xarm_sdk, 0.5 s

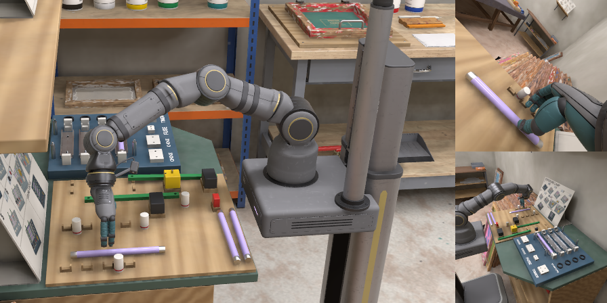R 554 272 60, 1 0 -100, 1 100 0, 26, tips 13 20 105, 18 58 105, 3 59 105. Base. Camera 562 1597 969, -18 -87 -46, -98 17 5
arm.set_servo_cartesian([553.7, 271.8, 60.5, -179.7, 0.7, 179.5])
arm.set_gripper_position(273)
arm.move_thumb(12.7, 20.1, 104.7)
arm.move_index(18.1, 58.3, 105.1)
arm.move_middle(3.3, 58.9, 105.0)
base.move(0.0, 0.0, 0.0)

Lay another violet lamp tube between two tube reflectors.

arm.set_servo_cartesian([531.0, 268.6, 34.9, -180.1, 0.1, 180.0])
arm.set_gripper_position(272)
arm.move_thumb(12.9, 20.1, 104.8)
arm.move_index(18.0, 58.6, 105.1)
arm.move_middle(3.3, 59.0, 105.0)
base.move(0.0, -0.2, 0.0)
